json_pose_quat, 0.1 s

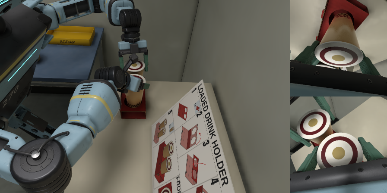R 517 126 153, 28 71 -65, 93 -37 0, 90. L 498 208 147, 15 -39 -91, 93 36 0, 90. Base. Camera 609 -489 702, -6 70 -71, 99 12 4
{"right": {"position": [0.517, 0.126, 0.153], "rotation": [0.234, -0.750, -0.510, -0.349], "gripper": 0.090}, "left": {"position": [0.498, 0.208, 0.147], "rotation": [0.178, 0.553, 0.804, -0.123], "gripper": 0.090}, "base": [0.000, 0.000, 0.000]}

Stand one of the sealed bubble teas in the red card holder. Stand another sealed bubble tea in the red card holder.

{"right": {"position": [0.516, 0.125, 0.131], "rotation": [0.234, -0.751, -0.510, -0.348], "gripper": 0.084}, "left": {"position": [0.497, 0.208, 0.125], "gripper": 0.084}}
